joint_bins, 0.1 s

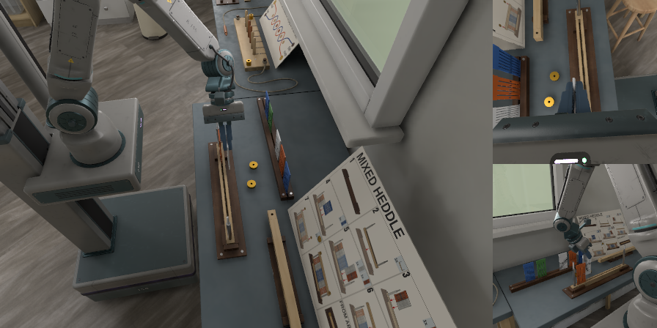R joints -5 21 -3 126 -48 47 -48, 449 -109 142, -2 -56 -83, -100 4 0, 3. Torso joints 429. Camera 409 -678 790, 10 60 -79, 98 -18 -1

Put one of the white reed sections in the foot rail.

127 127 127 133 125 125 133 0 128
